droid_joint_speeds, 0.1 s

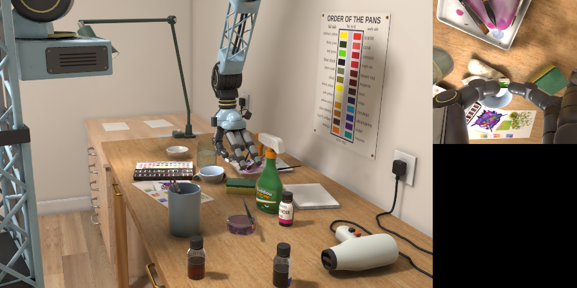R joints 21 71 36 107 96 -37 -18, 650 76 75, 2 -5 -100, 4 -100 5, 11, tips 0 -20 158, 30 118 163, 0 15 161, -30 115 164. Torso joints 698. Base. Camera -241 -1180 566, 53 80 -27, 83 -55 1

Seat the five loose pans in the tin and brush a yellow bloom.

[-0.14, -0.11, -0.04, 0.35, -0.21, 0.15, 1.27, 1.00, 0.000, 0.000, 0.000, 0.000, 0.000, 0.000, 0.000, 0.000, 0.000, 0.000, 0.000, 0.000, 0.000, 0.000, 0.000, 0.00]
